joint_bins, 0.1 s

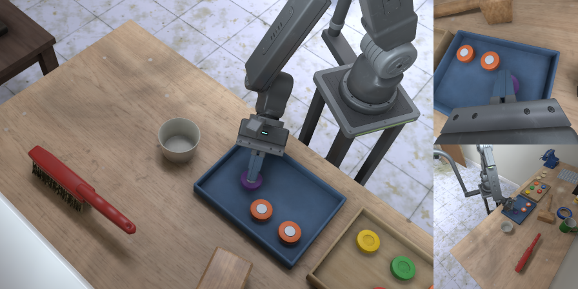R joints 0 22 134 103 42 30, 339 133 46, 44 65 -61, 83 -55 1, 0. Camera 600 538 873, -22 -50 -84, -95 32 5

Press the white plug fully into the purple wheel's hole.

128 129 128 129 128 126 0
